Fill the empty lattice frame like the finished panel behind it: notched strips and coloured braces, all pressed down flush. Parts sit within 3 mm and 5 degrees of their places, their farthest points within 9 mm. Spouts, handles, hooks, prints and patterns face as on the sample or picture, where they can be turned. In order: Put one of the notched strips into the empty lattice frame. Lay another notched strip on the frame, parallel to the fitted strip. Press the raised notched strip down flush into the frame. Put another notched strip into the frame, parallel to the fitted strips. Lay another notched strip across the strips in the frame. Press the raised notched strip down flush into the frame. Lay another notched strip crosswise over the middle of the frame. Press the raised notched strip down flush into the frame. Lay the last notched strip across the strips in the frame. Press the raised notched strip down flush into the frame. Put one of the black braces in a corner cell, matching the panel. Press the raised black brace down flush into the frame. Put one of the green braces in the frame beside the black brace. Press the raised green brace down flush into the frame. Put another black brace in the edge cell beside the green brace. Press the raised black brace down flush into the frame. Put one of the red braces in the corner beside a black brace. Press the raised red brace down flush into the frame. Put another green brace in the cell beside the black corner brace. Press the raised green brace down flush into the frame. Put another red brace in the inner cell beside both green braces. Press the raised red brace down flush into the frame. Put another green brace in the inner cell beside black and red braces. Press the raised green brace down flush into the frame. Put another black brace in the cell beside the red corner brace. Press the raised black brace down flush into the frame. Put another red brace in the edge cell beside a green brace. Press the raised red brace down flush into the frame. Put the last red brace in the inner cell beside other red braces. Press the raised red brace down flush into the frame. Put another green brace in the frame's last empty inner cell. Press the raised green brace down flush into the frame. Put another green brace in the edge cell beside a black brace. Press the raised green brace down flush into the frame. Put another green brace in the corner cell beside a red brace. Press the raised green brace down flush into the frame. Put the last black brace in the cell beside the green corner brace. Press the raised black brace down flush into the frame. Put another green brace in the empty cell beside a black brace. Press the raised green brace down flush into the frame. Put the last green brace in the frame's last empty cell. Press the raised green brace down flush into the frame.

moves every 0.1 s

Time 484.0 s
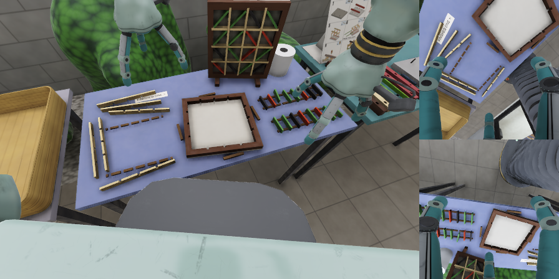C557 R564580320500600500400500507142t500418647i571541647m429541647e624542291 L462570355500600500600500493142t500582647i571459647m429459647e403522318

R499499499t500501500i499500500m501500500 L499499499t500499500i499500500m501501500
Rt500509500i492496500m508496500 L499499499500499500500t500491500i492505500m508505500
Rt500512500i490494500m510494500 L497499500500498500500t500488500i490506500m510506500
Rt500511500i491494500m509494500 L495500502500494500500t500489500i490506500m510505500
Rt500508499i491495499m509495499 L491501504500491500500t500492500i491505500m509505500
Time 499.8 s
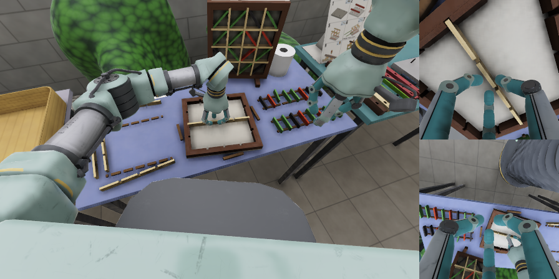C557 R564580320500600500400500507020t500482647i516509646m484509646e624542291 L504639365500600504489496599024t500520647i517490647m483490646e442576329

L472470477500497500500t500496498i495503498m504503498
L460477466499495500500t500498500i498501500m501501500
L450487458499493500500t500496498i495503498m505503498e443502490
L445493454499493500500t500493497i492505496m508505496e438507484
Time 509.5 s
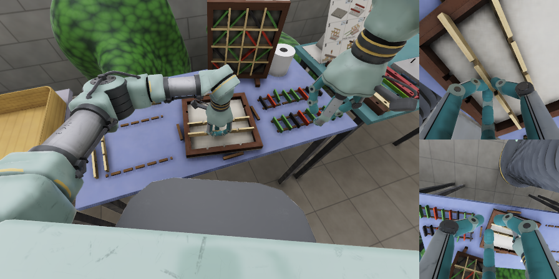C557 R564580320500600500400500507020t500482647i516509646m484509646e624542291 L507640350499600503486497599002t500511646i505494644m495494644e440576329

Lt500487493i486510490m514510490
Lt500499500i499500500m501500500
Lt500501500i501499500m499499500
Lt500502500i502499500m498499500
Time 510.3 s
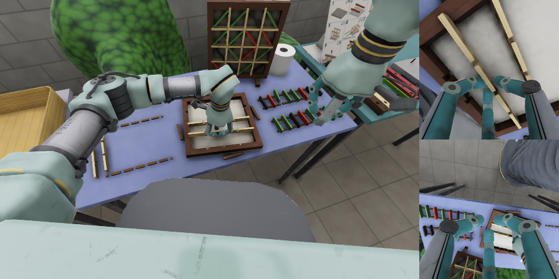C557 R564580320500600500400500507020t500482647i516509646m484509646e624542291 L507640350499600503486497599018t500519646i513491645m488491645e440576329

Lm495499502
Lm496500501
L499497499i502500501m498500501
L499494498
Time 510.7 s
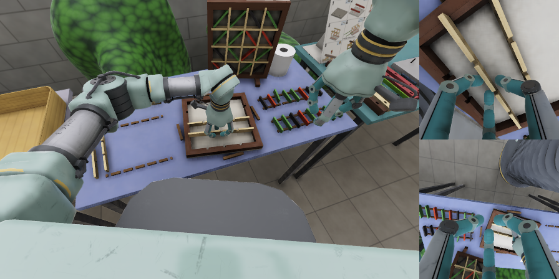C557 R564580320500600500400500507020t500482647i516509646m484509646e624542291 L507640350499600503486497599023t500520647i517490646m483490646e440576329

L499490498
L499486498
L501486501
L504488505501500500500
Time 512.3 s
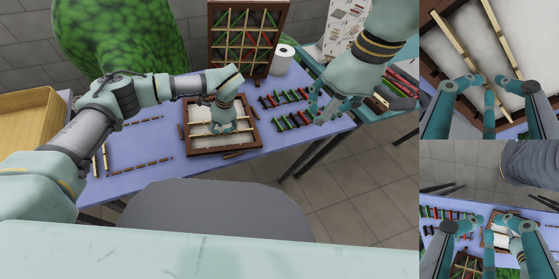C557 R564580320500600500400500507020t500482647i516509646m484509646e624542292 L510640355499600506486494599022t500520647i517491645m484491645e444576330

Li501498502
Lm497498503
Li500497503
hold
L498509499i500497503m496498503
R502499504 L498504499m496498503
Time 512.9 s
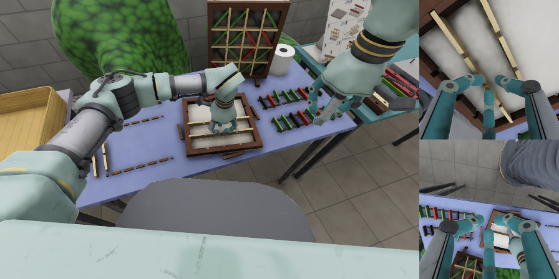C557 R564580321500600500400500507020t500482647i516509646m484509646e624542292 L510640355499600505486495599023t500520647i517491646m484490646e444576330

R507500510 L498496499i501497503m496498503
R516503521 L499484499m495498503
R523507530 L499472499t500499500i500499501m499500501
R529512536 L499462498m501501500
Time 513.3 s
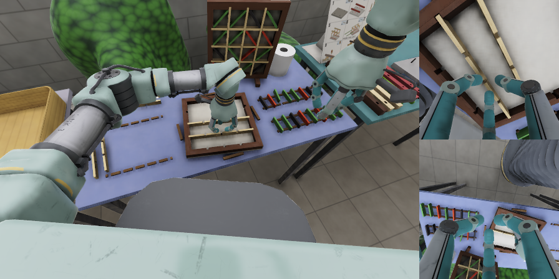C557 R569581327500600499400500507020t500482647i516509646m484509646e625542290 L510635354499600505486494599025t500519647i517489648m481489648e443573330

R532517539 L499461497t500499500i499502499m503502499
R534523541 L499470498t500499500i499502499m503501499
R534529543 L499481499m502501499
R535534544
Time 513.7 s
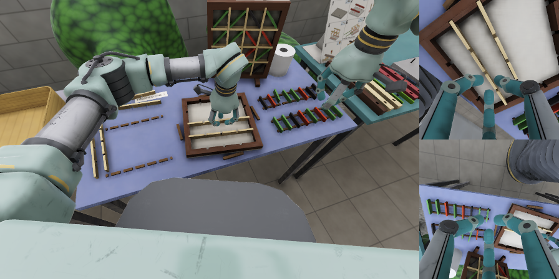C557 R580589341499600499400499507020t500482647i516509646m484509646e626544289 L510626354499600506486494599021t500518647i516491647m484491647e443566332

R534537544
R533537543
R531534539
R524527531
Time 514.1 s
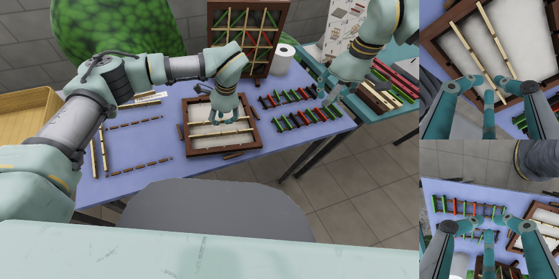C557 R591601355500600499400500507020t500482647i516509646m484509646e624549292 L510626354499600506486494599021t500518647i516491647m484491647e443566331

R517518521
R508509511
R503503504
hold
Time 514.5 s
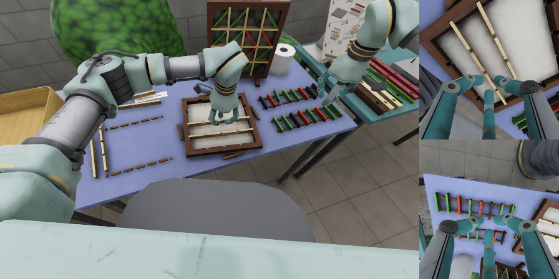C557 R595605359500600500400500507020t500482647i516509646m484509646e622551294 L510626354499600506486494599021t500518647i516491647m484491647e443566331

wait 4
R498498499
R497497499
hold
R498498499
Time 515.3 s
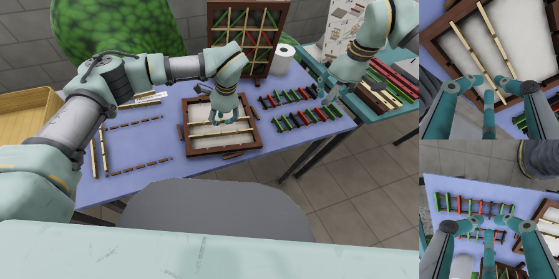C557 R595605359500600500400500507020t500482647i516509646m484509646e622551294 L510626354499600506486494599021t500518647i516491647m484491647e443566332

hold
hold
B503499500
B512497500
B524495500
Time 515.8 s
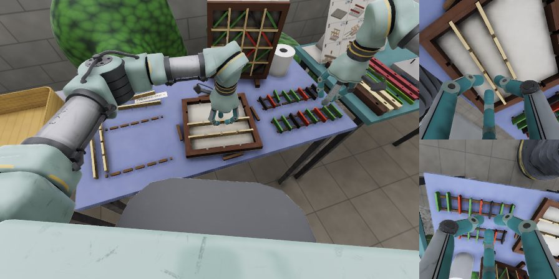C557 R595605360500600500400500507020t500482647i516509646m484509646e622551296 L510625354499600506486494599021t500518647i516491647m484491647e443566333

B534493500
B539492500
B538492500
B530494500
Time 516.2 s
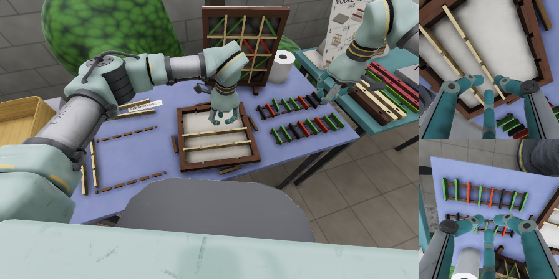C557 R595606360500600499400500507020t500482647i516509646m484509646e621551294 L510626354499600505486495599021t500518647i516491647m484491647e443566331

B517496500
hold
hold
hold
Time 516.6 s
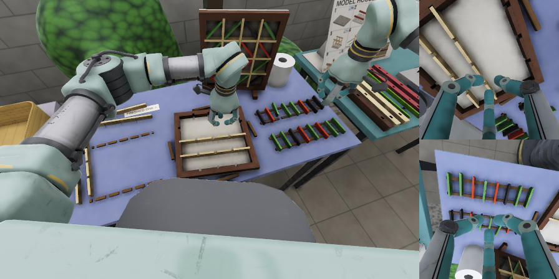C557 R594605358500600500400500507020t500482647i516509646m484509646e622551293 L510625352499600506486494599021t500518647i516491647m484491647e442566331

L499500501
hold
hold
hold
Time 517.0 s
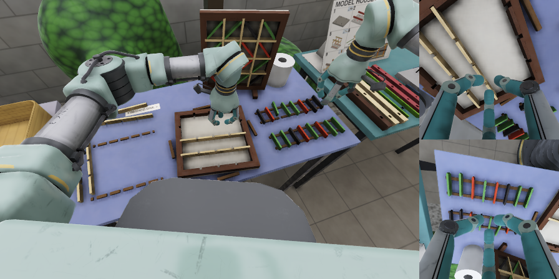C557 R595606360500600500400500507020t500482647i516509646m484509646e621551294 L510626354499600506486494599021t500518647i516491647m484491647e443566331

hold
hold
hold
hold
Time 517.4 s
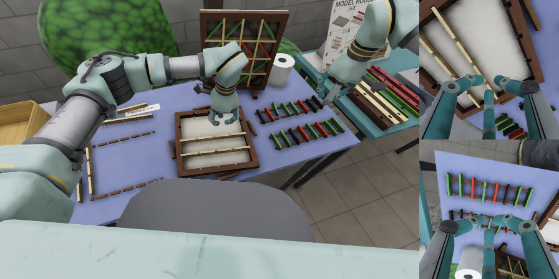C557 R595605359500600500400500507020t500482647i516509646m484509646e622551294 L510625354499600506486494599021t500518647i516491647m484491647e442566332

hold
hold
L492499497500502500500
L484498495500505500500
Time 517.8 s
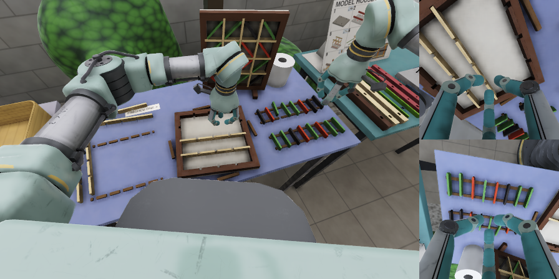C557 R595605359500600500400500507020t500482647i516509646m484509646e622551294 L510626353499600506487494599021t500518647i516491647m484491647e442566331

L468498492500509500500
L455498489499513500500
L443499486499517500500
L437499485499519500500
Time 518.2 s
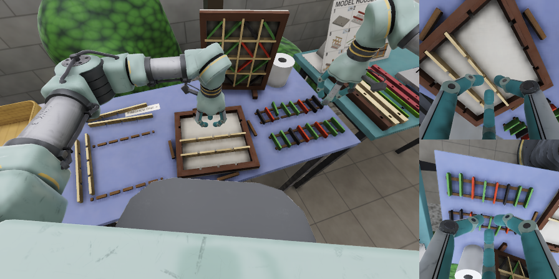C557 R595605359500600500400500507020t500482647i516509646m484509646e622551294 L497626351499600505499495600021t500518647i516491647m484491647e429565330

L434499484499520500500
L434499483499520500500
L434499483499520500500
L434498483499520500500
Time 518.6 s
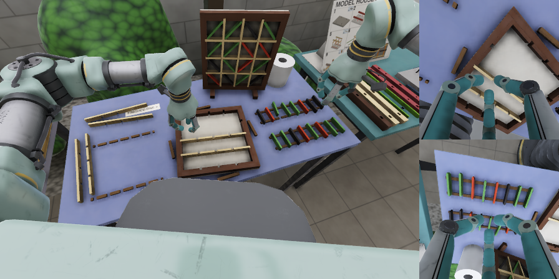C557 R595605359500600500400500507020t500482647i516509646m484509646e622551294 L477626346501600505522495597021t500518647i516491647m484491647e408563324

L434498484499520500500
L434499484498520500500
L434499484498520500500
L434499484499520501500
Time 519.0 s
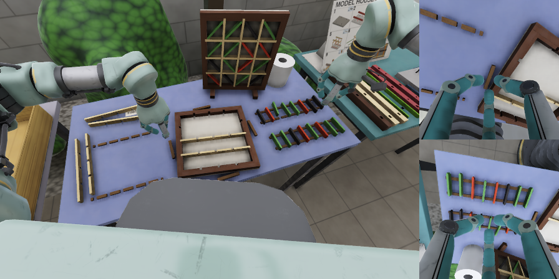C557 R595605359500600500400500507020t500482647i516509646m484509646e622551294 L455626341502600503543497590021t500518647i516491647m484491647e389559313

L434499484499520501500
L434499484499520501500
L435499484499520501500
L435499484499520501500
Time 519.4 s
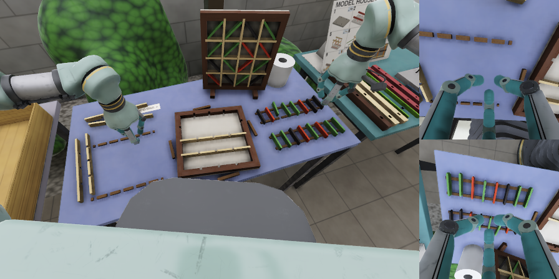C557 R595605360500600500400500507020t500482647i516509646m484509646e622551294 L434626336501600502562498578021t500518647i516491647m484491647e374556298

L435500483499520501500
L435502483499520501500
L435508484500520501500
L435515484500520501500
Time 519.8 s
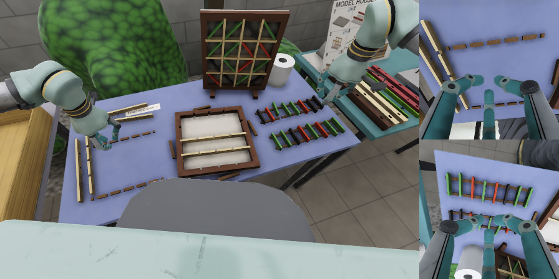C557 R595605360500600500400500507020t500482647i516509646m484509646e622551294 L413627331501600501578499562021t500518647i516491647m484491647e363553282

L437524484500519501500
L441528485499518501500
L453525488499515501500
L467518492500511501500
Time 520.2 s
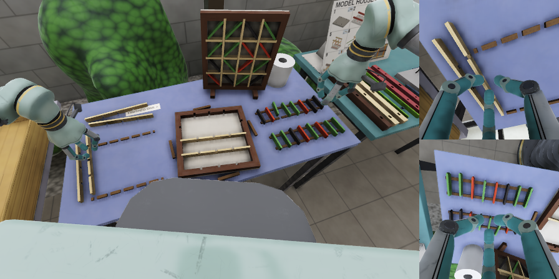C557 R595605360500600500400500507020t500482647i516509646m484509646e622551295 L393635327500600500589500545021t500518647i516491647m484491647e358554270

L482510495
hold
L498500498
L500498499500500500500
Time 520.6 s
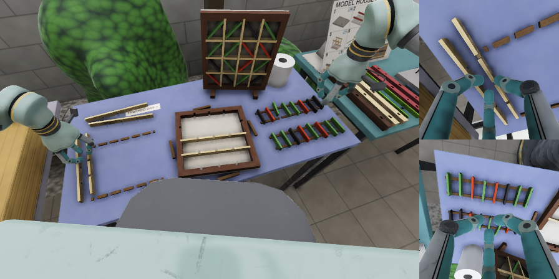C557 R595605360500600500400500507020t500482647i516509646m484509646e622551295 L388638326500600500592500540021t500518647i516491647m484491647e358554267

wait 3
L501499499
L501500499
L501504499
L502508499
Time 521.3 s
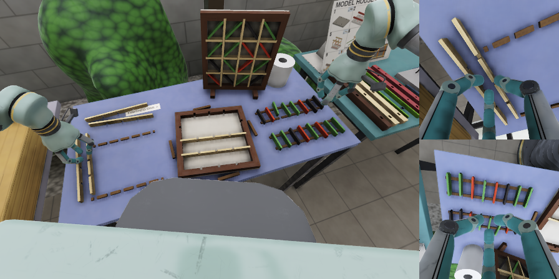C557 R595605360500600500400500507020t500482647i516509646m484509646e622551295 L388638326500600500591500540021t500518647i516491647m484491647e358554267

L502513499
L501514499
L501513499
L501510499
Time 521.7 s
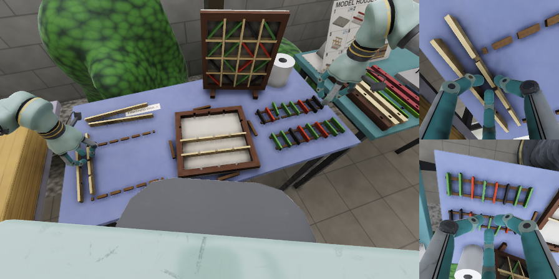C557 R595605360500600500400500507020t500482647i516509646m484509646e622551295 L389643326500600500591500540021t500518647i516491647m484491647e358555269

hold
hold
hold
Lt500496500i495503500m504503500
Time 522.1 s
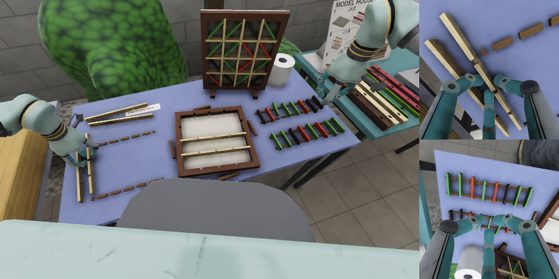C557 R595605360500600500400500507020t500482647i516509646m484509646e622551295 L389645326500600500591500540021t500518647i516491647m484491647e358556269

Lt500495500m505503500
Lt500495500i495503500m505503500
Lt500495500i494503499m505503499
Lt500500499i497502499m501501499
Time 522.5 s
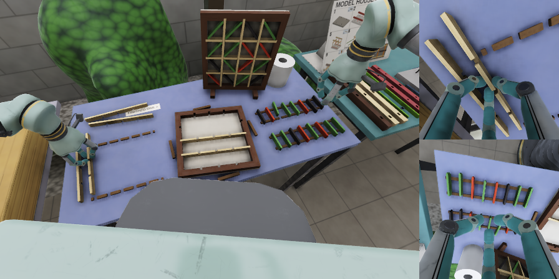C557 R595605360500600500400500507020t500482647i516509646m484509646e622551295 L389644326500600500591500540010t500514647i510493647m489493647e358556269

Lt500490494i487508492m513508492
Lt500480487i477514482m524515482
Lt500472482i471518474m530518474
Lt500474484
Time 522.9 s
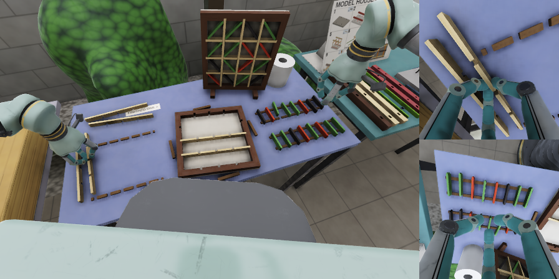C557 R595605360500600500400500507020t500482647i516509646m484509646e622551295 L389645326500600500591500540002t500512645i505495644m495495644e358556269

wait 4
L501498499
L502498499
hold
hold
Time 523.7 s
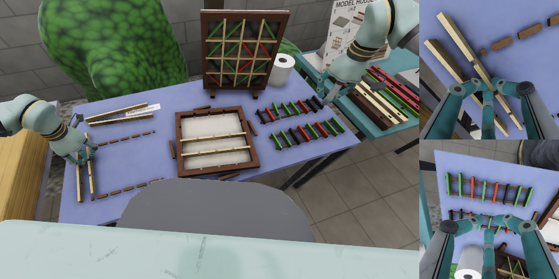C557 R595605360500600500400500507020t500482647i516509646m484509646e622551295 L389644326500600500591500540002t500512645i505494644m495494644e358556269

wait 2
L500493499
L500485499
L501474500
L505468501500499500500
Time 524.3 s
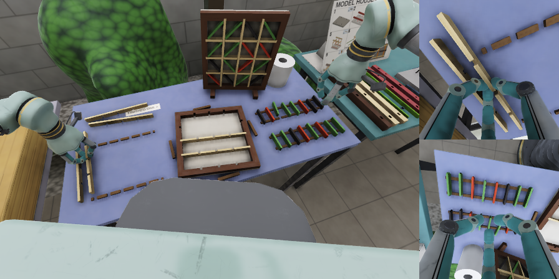C557 R595605360500600500400500507020t500482647i516509646m484509646e622551295 L389641326500600500591500540002t500512645i505494644m495494644e358555268

L515470504500496500500
L527476507500491500500
L543486513500486500500
L556492517500481500500e517505544
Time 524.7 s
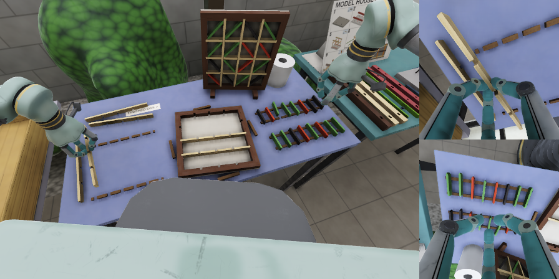C557 R595605360500600500400500507020t500482647i516509646m484509646e622551295 L396633328500600500588500548002t500511645i505494644m495494644e359554272

L565497520500478499500e523505553
L568498521500477499500e528507556
L568499521500477499500
L568498520500477499500
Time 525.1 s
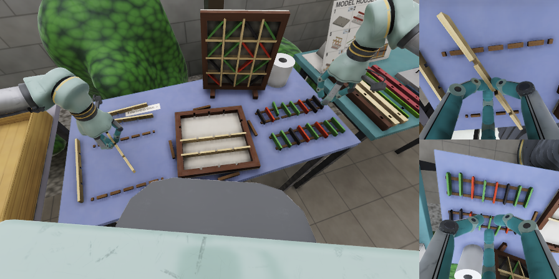C557 R595605360500600500400500507020t500482647i516509646m484509646e622551294 L417632335501600500574500568002t500511645i505494644m495494644e367556288

L568498520500477499500
L569499520501477499500
L569499521501477499500
L568499521501476499500
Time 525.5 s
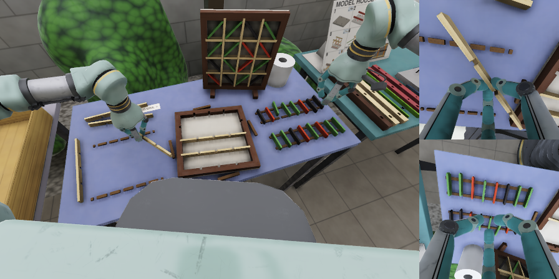C557 R595605360500600500400500507020t500482647i516509646m484509646e622551294 L439632342501600501554499584002t500511645i505494644m495494644e380560305

L568498521500476499500
L568499521500476500500
L568499521501477500500
L568500520501477500500
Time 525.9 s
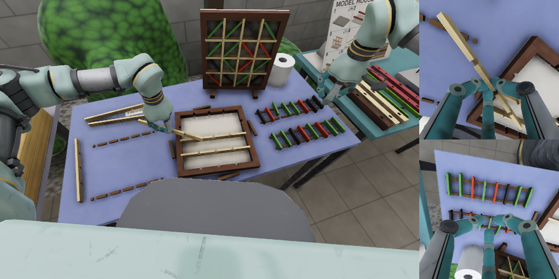C557 R595605359500600500400500507020t500482647i516509646m484509646e622551294 L462632349501600501529499596002t500511645i505494644m495494644e398564318

L567502520501477499500
L567505520501477499500
L564508520501478499500
L560509518501479499500
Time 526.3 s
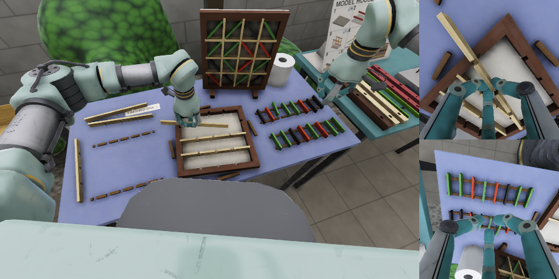C557 R595605359500600500400500507020t500482647i516509646m484509646e622551294 L484634356502600502504498600002t500511645i505494644m495494644e418568327

L548508514501483499500
L534506510501488499500
L518503505
hold
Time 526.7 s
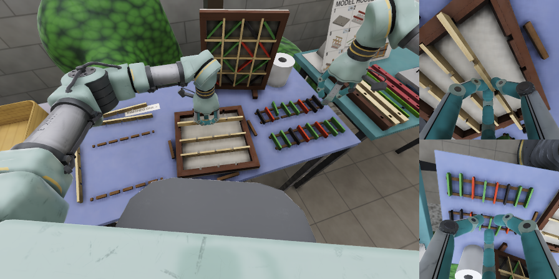C557 R595605359500600500400500507020t500482647i516509646m484509646e622551294 L497637360502600502488498599002t500511645i505494644m495494644e432571329

L501499500
hold
hold
hold
hold
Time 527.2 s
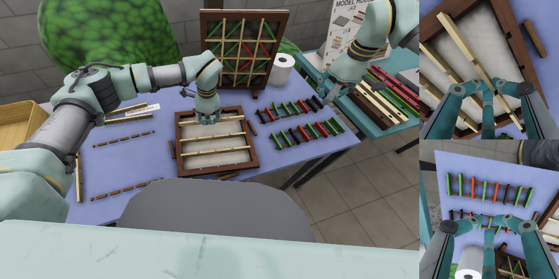C557 R595605359500600500400500507020t500482647i516509646m484509646e622551294 L498637361502600503487497599002t500511645i505494644m495494644e432572329

hold
L498498499
L497498499
hold
hold
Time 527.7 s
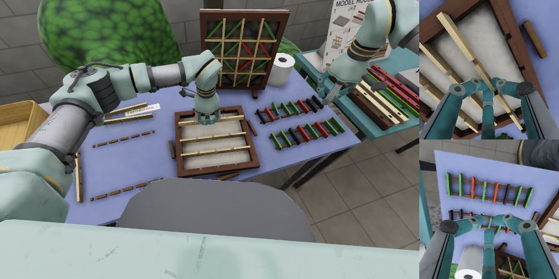C557 R595605359500600500400500507020t500482647i516509646m484509646e622551294 L497637361502600503487497599002t500511645i505494644m495494644e432571329

hold
L498501499500499501500
L498503498
L498504498
L498504498
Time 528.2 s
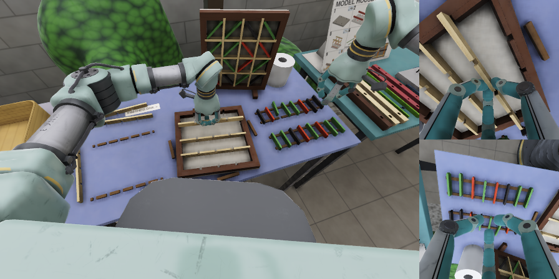C557 R595605359500600500400500507020t500482647i516509646m484509646e622551294 L497638361501600503487497599002t500511645i505494644m495494644e432572329

L498503499
L499504499
L499504499
L499504499
